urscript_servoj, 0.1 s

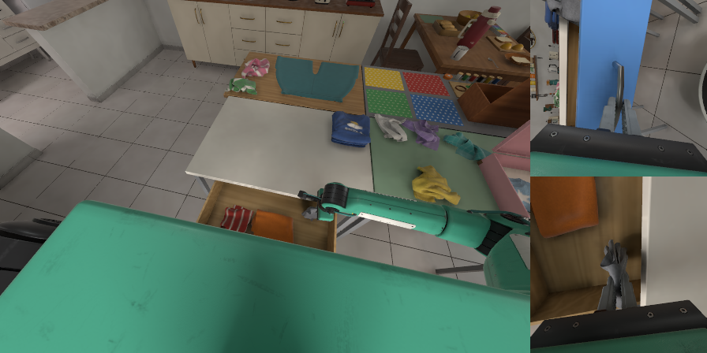R joints 52 42 -94 118 -140 78 169, 429 -147 809, 19 -1 -98, 98 8 19, 9. L joints 9 29 -109 105 -62 -90 18, 198 64 719, 87 -14 -47, -46 5 -89, 12. Torso joints 728. Base. Head 12 58. Camera 121 14 1504, 52 11 -85, 21 -98 0
servoj([0.9142, 0.7244, -1.6353, 2.0575, -2.4449, 1.3615, 2.9419]) # right
rq_move(235) # right
servoj([0.1528, 0.5125, -1.9079, 1.8344, -1.0896, -1.5622, 0.3219]) # left
rq_move(228) # left
set_torso([0.728])
set_base([0.000, 0.000, 0.0000])
set_head([0.2081, 1.0130])

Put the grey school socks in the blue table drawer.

servoj([0.8812, 0.7254, -1.6427, 2.0624, -2.5102, 1.3551, 2.9492]) # right
rq_move(244) # right
servoj([0.1546, 0.5118, -1.9096, 1.8367, -1.0863, -1.5585, 0.3135]) # left
rq_move(255) # left
set_base([0.000, 0.000, 0.0001])
